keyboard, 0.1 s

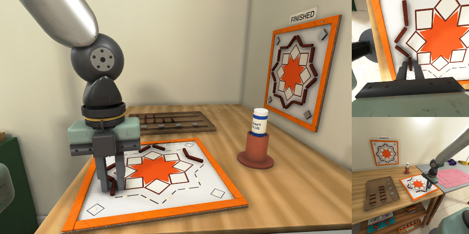R -120 226 322, 0 100 0, 98 0 19, 18. Base. Camera 1024, 0 29 96, 100 1 0

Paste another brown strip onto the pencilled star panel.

> d1 r6 w3
